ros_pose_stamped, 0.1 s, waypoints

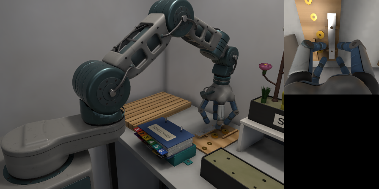R 697 -53 48, 0 0 -100, 73 69 0, 52, tips 0 -35 158, 36 0 158, 0 35 157, -36 0 157. Base. Camera 5 -503 471, 55 75 -37, 80 -60 -2
pose: {position: {x: 0.6973, y: -0.0530, z: 0.0481}, orientation: {x: -0.395, y: -0.919, z: -0.002, w: 0.000}}
gripper: {position: 0.0517}
thumb: {thumb_x: 0.0000, thumb_y: -0.0355, thumb_z: 0.1577}
index: {index_x: 0.0357, index_y: 0.0000, index_z: 0.1575}
middle: {middle_x: 0.0000, middle_y: 0.0352, middle_z: 0.1572}
ring: {ring_x: -0.0357, ring_y: 0.0000, ring_z: 0.1572}
base: {forward: 0.0000, left: 0.0000, turn_left: 0.000}

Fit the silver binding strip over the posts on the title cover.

pose: {position: {x: 0.6995, y: -0.0532, z: 0.0321}, orientation: {x: -0.395, y: -0.919, z: -0.003, w: -0.004}}
gripper: {position: 0.0524}
thumb: {thumb_x: 0.0000, thumb_y: -0.0358, thumb_z: 0.1575}
index: {index_x: 0.0357, index_y: 0.0000, index_z: 0.1571}
middle: {middle_x: 0.0000, middle_y: 0.0359, middle_z: 0.1574}
ring: {ring_x: -0.0360, ring_y: 0.0000, ring_z: 0.1573}
base: {forward: 0.0007, left: 0.0000, turn_left: 0.000}
